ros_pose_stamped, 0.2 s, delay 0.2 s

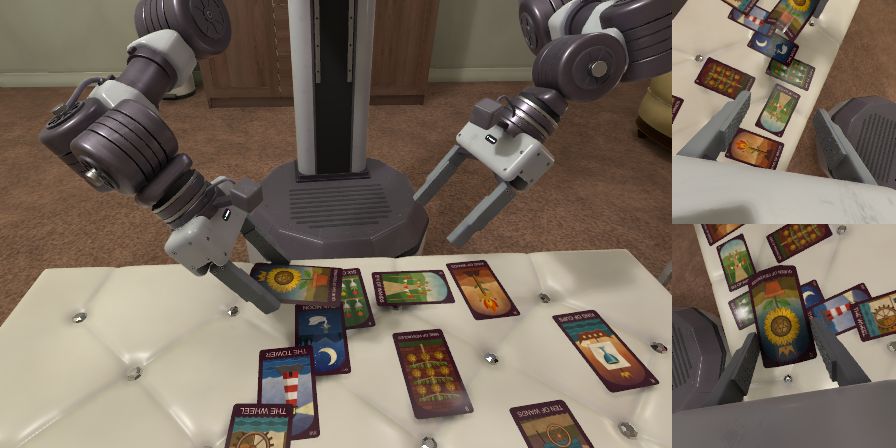R 593 -152 81, 10 58 -81, 98 -20 -2, 66. L 551 67 135, 11 -60 -79, -98 -17 0, 84. Camera 941 -122 440, -78 10 -61, 13 99 1
right_pose: {position: {x: 0.5932, y: -0.1518, z: 0.0806}, orientation: {x: -0.738, y: -0.601, z: -0.232, w: 0.201}}
right_gripper: {position: 0.0659}
left_pose: {position: {x: 0.5509, y: 0.0667, z: 0.1349}, orientation: {x: 0.725, y: -0.608, z: 0.248, w: 0.208}}
left_gripper: {position: 0.0837}

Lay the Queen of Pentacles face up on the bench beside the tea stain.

right_pose: {position: {x: 0.6069, y: -0.2218, z: 0.0713}, orientation: {x: -0.830, y: -0.476, z: -0.247, w: 0.154}}
right_gripper: {position: 0.0650}
left_pose: {position: {x: 0.5507, y: 0.0675, z: 0.1359}, orientation: {x: 0.724, y: -0.609, z: 0.248, w: 0.209}}
